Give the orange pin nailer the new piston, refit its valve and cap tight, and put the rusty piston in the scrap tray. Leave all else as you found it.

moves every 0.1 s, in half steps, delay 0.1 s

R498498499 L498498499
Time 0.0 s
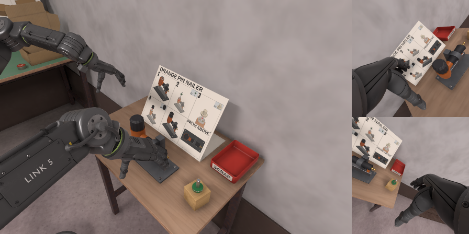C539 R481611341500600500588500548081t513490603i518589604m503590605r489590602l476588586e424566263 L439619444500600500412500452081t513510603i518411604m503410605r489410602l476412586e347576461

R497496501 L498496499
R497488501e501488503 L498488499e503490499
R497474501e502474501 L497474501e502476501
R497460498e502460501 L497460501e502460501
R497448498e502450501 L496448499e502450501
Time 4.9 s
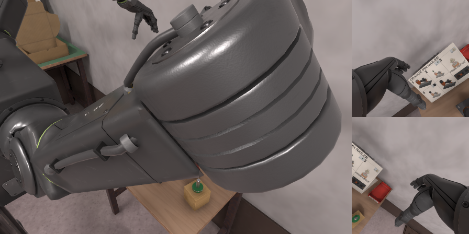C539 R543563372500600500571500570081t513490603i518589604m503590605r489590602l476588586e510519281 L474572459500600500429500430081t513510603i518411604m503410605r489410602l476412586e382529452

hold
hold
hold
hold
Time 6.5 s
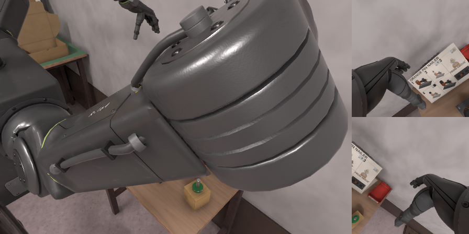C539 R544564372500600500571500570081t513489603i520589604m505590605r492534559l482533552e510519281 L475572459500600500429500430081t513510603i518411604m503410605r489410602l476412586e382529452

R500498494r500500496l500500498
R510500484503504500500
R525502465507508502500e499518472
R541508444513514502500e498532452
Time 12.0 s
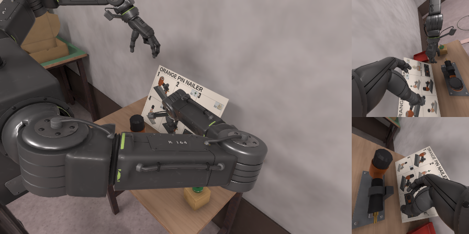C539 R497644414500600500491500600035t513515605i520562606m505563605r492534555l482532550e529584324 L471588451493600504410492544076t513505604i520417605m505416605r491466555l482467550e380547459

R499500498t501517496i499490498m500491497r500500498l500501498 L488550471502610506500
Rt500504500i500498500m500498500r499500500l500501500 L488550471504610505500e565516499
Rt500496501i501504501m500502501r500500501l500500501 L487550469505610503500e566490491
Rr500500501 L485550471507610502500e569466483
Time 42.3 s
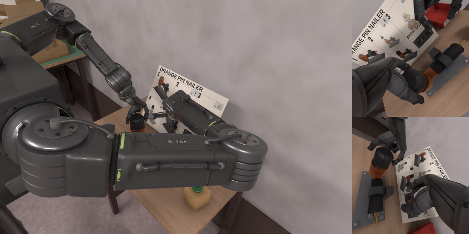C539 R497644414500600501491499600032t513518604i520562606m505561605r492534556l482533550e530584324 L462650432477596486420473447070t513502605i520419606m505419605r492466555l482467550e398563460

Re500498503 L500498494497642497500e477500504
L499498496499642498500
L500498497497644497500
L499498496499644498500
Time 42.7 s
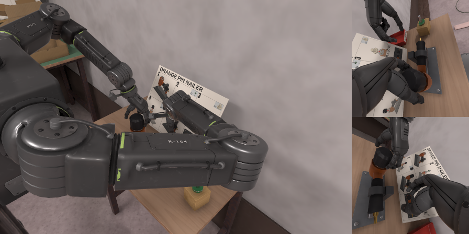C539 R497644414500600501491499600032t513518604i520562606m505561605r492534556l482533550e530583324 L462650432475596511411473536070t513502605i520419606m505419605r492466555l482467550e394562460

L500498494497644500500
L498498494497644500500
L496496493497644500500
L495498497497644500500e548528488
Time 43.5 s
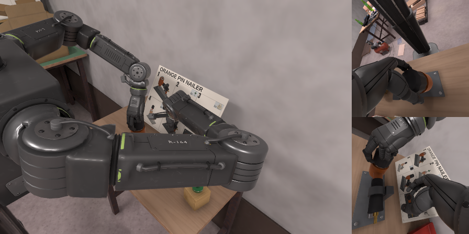C539 R497644414500600501491499600032t513518604i520562606m505561605r492534556l482533550e530583324 L462650432513597522548474584070t513502605i520419606m505419605r492466555l482467550e407568457

L496500501501646502500e569458470
L495498504501644502500e557454472
L497498505503644500500
L497498505501626502500e528476484
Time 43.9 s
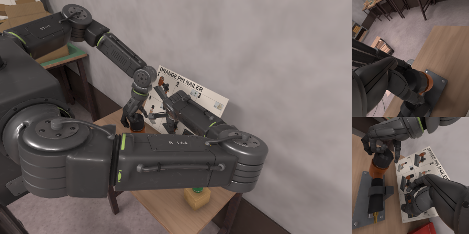C539 R497644414500600501491499600032t513518604i520562606m505561605r492534556l482533550e530584324 L462650432525597507592474528070t513502605i520419606m505419605r492466555l482467550e415562454

L498498504501584502500
L498498501
hold
L499498498502502499500
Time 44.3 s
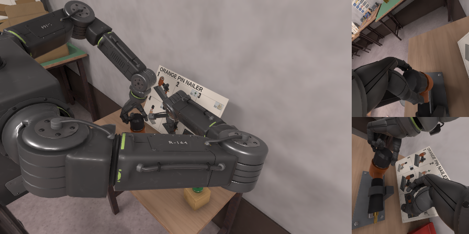C539 R497644414500600501491499600032t513518604i520562606m505561605r492534556l482533550e530584324 L462650432525597495595475483070t513502605i520419606m505419605r492466555l482467550e418559452

hold
hold
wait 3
L496500498
hold
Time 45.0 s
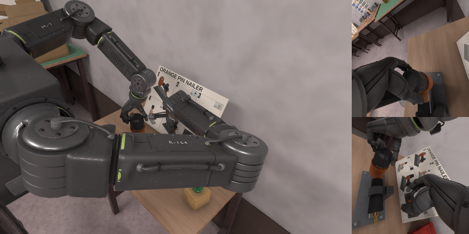C539 R497644414500600501491499600032t513518604i520562606m505561605r492534556l482533550e530584324 L462650432525597495595474483070t513502605i520419606m505419605r492466555l482467550e418559452

hold
hold
Lt500499500m500502500
L499498498t500494500i500506500m500507500
Lt500489500i500511500m500512500
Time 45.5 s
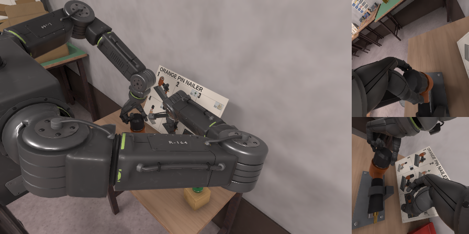C539 R497644414500600501491499600032t513518604i520562606m505561605r492534556l482533550e530584324 L462650432525597495595474483068t513501605i520420606m505420605r492466555l482467550e418559452

Lt500489500i500510500m500511500
Lt500502500i500499500m500501500
Lt500494500i499501500m500503499l500500499
Lt500484499i499506500m500507499r500500498l500500498
Lt501476497i499511499m500511498l501500498
L496498498500496500500r500500498l501500498
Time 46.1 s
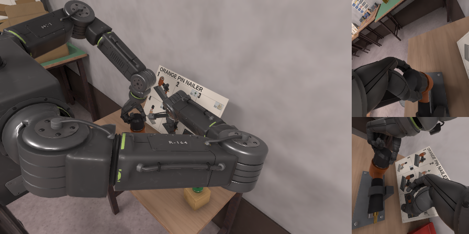C539 R497644414500600501491499600032t513518604i520562606m505561605r492534556l482533550e530584324 L462650432525597495595474483055t513494605i520426606m505427605r492466554l482467549e418559452

L496498498500462500500t501477497i499512499m500514498r500500498l501500498
L496498495500416500500r500500498l500500498e488514508
L498498494500380497500m500513498r500500498l500500498
L498496494500364497500r499500498l500500498e475510514
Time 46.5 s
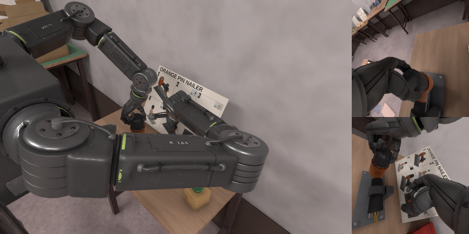C539 R497644414500600501491499600032t513518604i520562606m505561605r492534556l482533550e530584324 L462650432525597503596475510053t512493605i520427605m505428605r492466552l483467547e418560452

L499496496500360497500
L500496494500358500500t502477497r500500498l500500498
L502496496500358500500e452502520
L500496497500358497500
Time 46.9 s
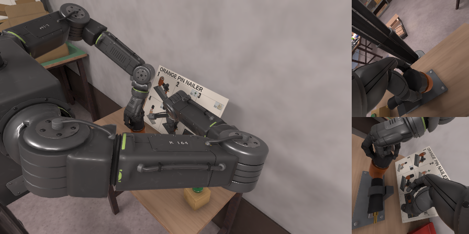C539 R497644414500600501491499600032t513518604i520562606m505561605r492534556l482533550e530584324 L462650432512597523549475584053t512493605i520427605m505428605r492466549l482467544e410562456

L502496499500358497500t503477497r500499498l500499499e443498520
L502496499502358499500e436508521
L501496502502358499500
L501496502502358499500e444502514
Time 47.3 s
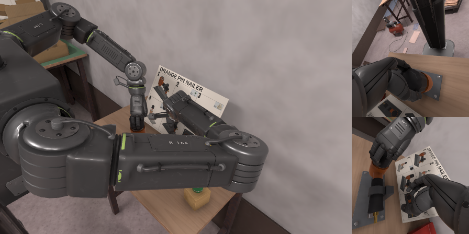C539 R497644414500600501491499600032t513518604i520562606m505561605r492534556l482533550e530584324 L462649432491596525470474592053t512493605i520427605m505427605r492465547l482466543e400562459

L500496503502360499500e451504510
L498496501502360499500i499513500r499499499l500499500
L498494501502360499500e468502506
L498494501502358499500
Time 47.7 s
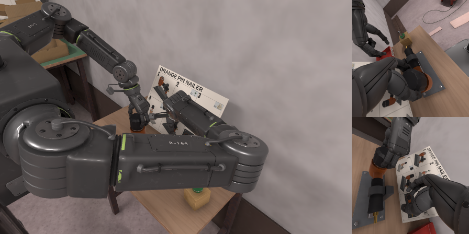C539 R497644414500600501491499600032t513518604i520562606m505561605r492534556l482533550e530584324 L462649432475596510412473539053t513492605i520426605m505426605r491464547l482465543e393562460

L498496501502358499500
L497494503503358500500
L497494503503358500500e514532498
L496494501503358500500e539518493
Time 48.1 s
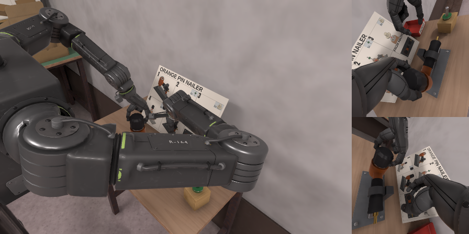C539 R497644414500600501491499600032t513518604i520562606m505561605r492534556l482533550e530584324 L462649432476596488412473460053t514492605i520426605m505426605r491464547l482465543e391568461

L496494501503358500500e559500489
Re500498503 L494494500503360503500e581470483
L494494500503370503500e594442475
L494492500503384503500e590432470
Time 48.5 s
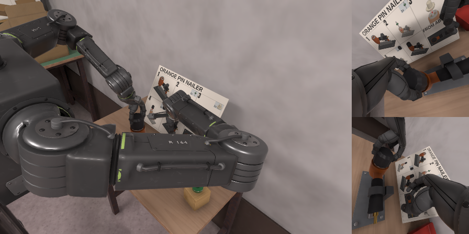C539 R497644414500600501491499600032t513518604i520562606m505561605r492534556l482533550e530584324 L462649432493596475471474408053t514492605i520426605m505426605r491464547l482465543e402565459

L494492500501396502500e576440469
L494492500501400502500e562458471
L496494498501406502500e553472473
L496494498500412503500e543480476
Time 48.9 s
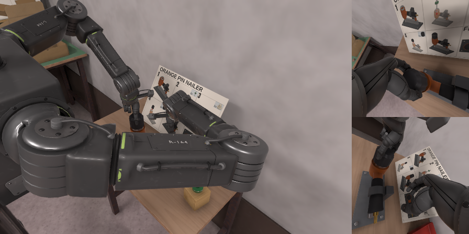C539 R497644414500600501491499600032t513518604i520562606m505561605r492534556l482533550e530584324 L462648432508597475529474408053t514492605i520426606m505427605r491464547l482465543e413557454

L496496498500434503500e531482481
L497496500501458502500
Lt500479497e513488491
L499498498500494500500
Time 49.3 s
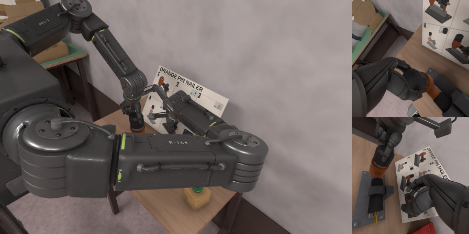C539 R497644414500600501491499600032t513518604i520562606m505561605r492534556l482533550e530584324 L462648432515597479556474421053t514492605i520426606m505427605r491464547l482465543e417554452

hold
hold
L497498500500500500500
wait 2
L499476498503510500500
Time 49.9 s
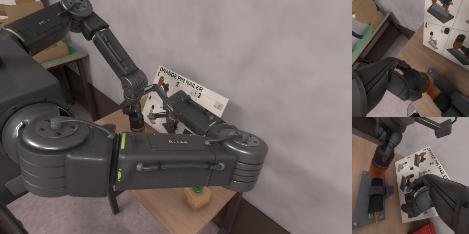C539 R497644414500600501491499600032t513518604i520562606m505561605r492534556l482533550e530584324 L462648432515597479556474422053t513493605i520427606m505427605r491464547l482465543e418553451

L499452498504520502500
L497434500504530502500e488442492
L488434505504538502500e478438493
L466450519503554503500e450444506
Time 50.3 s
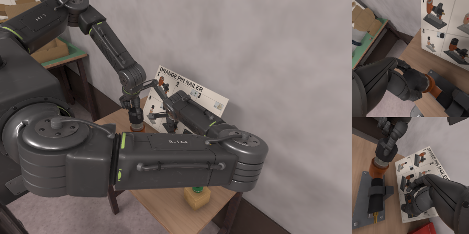C539 R497644414500600501491499600032t513518604i520562606m505561605r492534556l482533550e530584324 L462639433511597479544476413053t513493605i520427606m505427605r491464547l482465543e415545451

L442472537501572502500e419464522
L416494553501586502500e376486540
L402510561500596500500e333526551
L394522564500600500500e298568547
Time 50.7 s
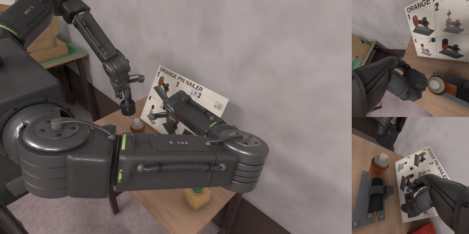C539 R497644414500600501491499600032t513518604i520562606m505561605r492534556l482533550e530584324 L449636440500597477500477403053t513493605i520427606m505427605r491464547l482465543e396542456

L394530564500600500500e278596527
L400548559500592500500e290606501
L410568551503582500500e330604480
L429592540503564500500e387592479
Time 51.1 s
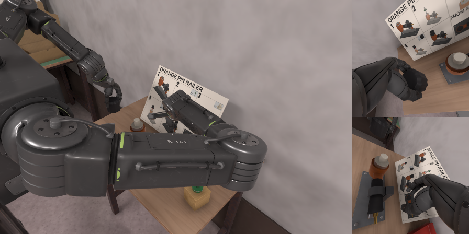C539 R497644414500600501491499600032t513518604i520562606m505561605r492534556l482533550e530584324 L432644451488597480448477418053t513493605i520427606m505427605r491464547l482465543e361559458

Re500498503 L449610530503546500500e442578484
L470624518500528500500e490574495
L485632507500514500500e517578501
L493634501e538580504
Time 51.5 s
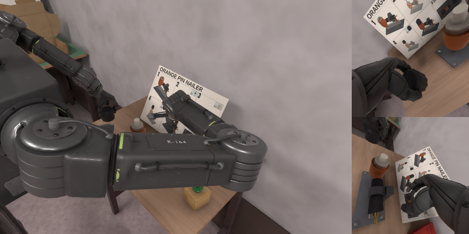C539 R497644414500600501491499600032t513518604i520562606m505561605r492534556l482533550e530584324 L425661455484597484432477431053t513493605i520427606m505427605r491464547l482465543e354569456

L497628497
L500610494
L502588493
L502564493t499478497
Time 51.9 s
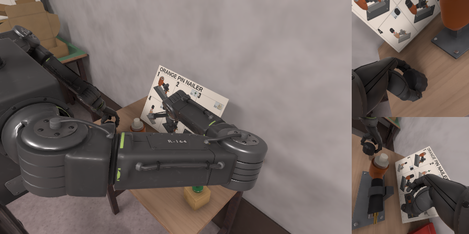C539 R497644414500600501491499600032t513518604i520562606m505561605r492534556l482533550e530583324 L424684456483597484431477432053t513493605i520427606m505428605r491464547l482465543e362583457

L502544496
L500526497
hold
hold
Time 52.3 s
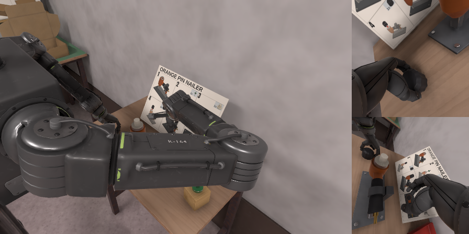C539 R497644414500600501491499600032t513518604i520562606m505561605r492534556l482533550e530583324 L425690455484597484431477431053t511493604i520427606m505428605r491464547l482465543e364587456

Lt503478497
hold
hold
Lt501489500i499506500m500507499
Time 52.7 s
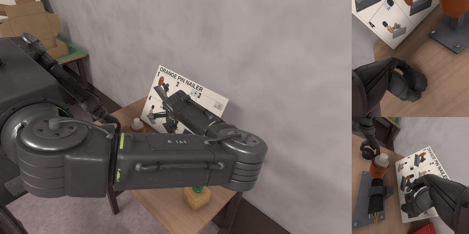C539 R497644414500600501491499600032t513518604i520562606m505561605r492534556l482533550e530583324 L425690455484597484431477431056t512495604i520426606m505427605r491464547l482465543e364587456

Lt499500500i500499500m500499500
Lt499501500
Lt499501500i500498500m500498500
Lt500501500i500498500m500498500
Lt500502500i500497500m500497500
Lt500507500i500494500m500494500r500500502l500501502
Lt501506500r500501503l501502503
Li500498500r500502506l501502505
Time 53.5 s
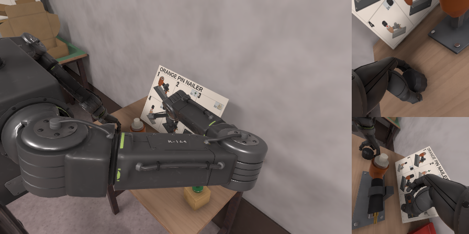C539 R497644414500600501491499600032t513518604i520562606m505561605r492534556l482533550e530583324 L425690455484597484431477431067t511500604i520420606m505421605r491465548l481466544e364587456

Lr500500504l500500503
L500484497r500500503l500500503
L500460497
L500426497502504499500t500494500i500504500m501506500r500501503l501501502
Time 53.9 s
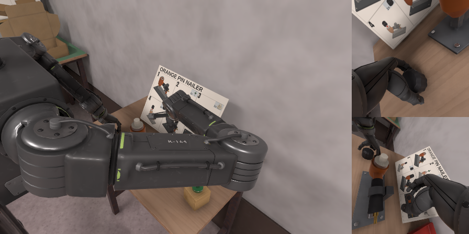C539 R497644414500600501491499600032t513518604i520562606m505561605r492534556l482533550e530583324 L425689455484597484431477431070t512502604i520420606m505419605r491465553l482467548e363586456

L503396495503510497500t500488500i500510500m501511500e459442501
L508376491503518495500t500488500i500510500m500512500
L514364485505528493500t500489500i500510500m500510500
L520362483505536493500t500496500i500504500m500505500
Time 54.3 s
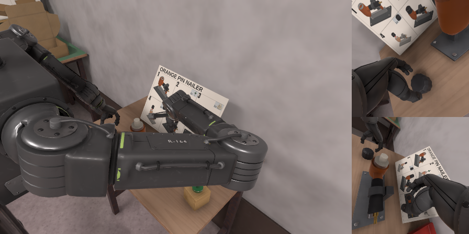C539 R497644414500600501491499600032t513518604i520562606m505561605r492534556l482533550e530583324 L426671455485598487426480436048t512491604i520430606m505431605r491466556l482468550e354576455

L527360479505542490500t500497500i500504500m500503500
L541370470505546490500t500497500m500502500r500500499
L560384456505552488500t500499500m500501500r501500500
L581412441505552488500t500498500i500503500m500502500
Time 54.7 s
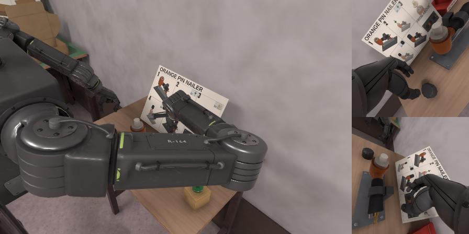C539 R497644414500600501491499600032t513518604i520562606m505561605r492534556l482533550e530583324 L430651452487599493414486452039t512487604i520434606m505435605r491466555l482468550e348570453

L600446430504552486500t501500500i500501500m500499500
L609476425503548485500t501500500m500499500
L609494425501544486500t500501500m500499500r499500500
L596508434501536489500
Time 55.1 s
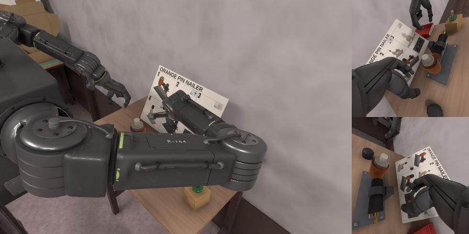C539 R497644414500600501491499600032t513518604i520562606m505561605r492534556l482533550e530583324 L448639441495600500402495483038t513486605i520436606m505435605r492466555l482468550e362568459

L575518446499528490500
L548532464499518493500
L526540478499510496500
L509548489
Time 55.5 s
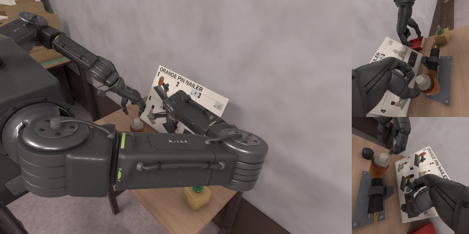C539 R497644414500600501491499600032t513518604i520562606m505561605r492534556l482533550e530583324 L460642433499600500400499498038t513486605i520436606m505435605r491466555l482468550e373571461

L502548496
L499540498t500494500i500507500m500506500
L499524498t500489500i500513500m500511500
Lt500488500i500513500m500512500
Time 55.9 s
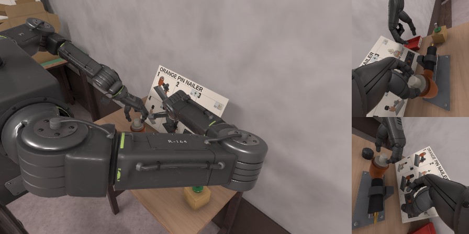C539 R497644414500600501491499600032t513518604i520562606m505561605r492534556l482533550e530583324 L462651432499600500400499500032t513483605i520440606m505439605r491466555l482468550e376576460

Lt500490500m500506500
Lt500501500i499504499m500501500
Lt500496498i499505498m500503498r500500499l500499499
Lt501491497i499507498m500505498r500500497l500500498
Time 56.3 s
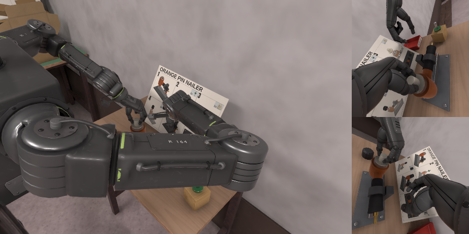C539 R497644414500600501491499600032t513518604i520562606m505561605r492534556l482533550e530583324 L462651432500600500400500500020t513478605i520447606m505445606r491466555l482468550e376576460

Li499506498l501500498
Lr500500498l501500498
Lt500492498r500500498l501500498
Lr500500498l500500498
